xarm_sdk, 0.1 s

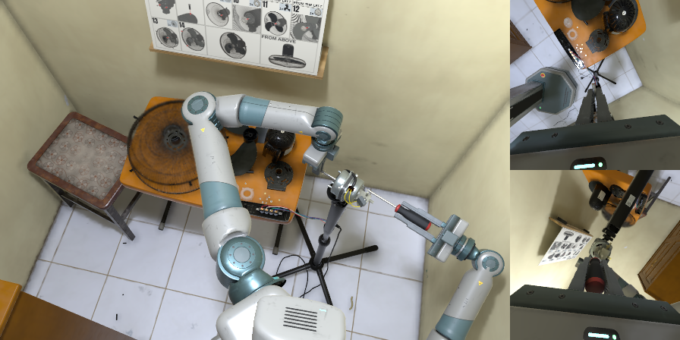R 564 177 995, -38 92 0, -87 -36 -35, 29. L 440 419 987, 0 0 -100, 92 38 0, 7. Base. Camera -14 -29 2259, 21 39 -90, 85 -52 -3
right.set_servo_cartesian([564.3, 176.8, 995.4, -90.1, 69.5, 22.4])
right.set_gripper_position(192)
left.set_servo_cartesian([440.1, 419.4, 987.4, 180.0, 0.2, 112.5])
left.set_gripper_position(48)
base.move(0.0, 0.0, 0.0)

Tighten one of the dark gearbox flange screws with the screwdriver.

right.set_servo_cartesian([564.5, 176.9, 996.1, -89.5, 33.2, 22.9])
right.set_gripper_position(127)
left.set_servo_cartesian([440.2, 419.5, 987.5, 179.9, 0.0, 112.5])
left.set_gripper_position(1)
base.move(0.0, -0.1, 0.0)
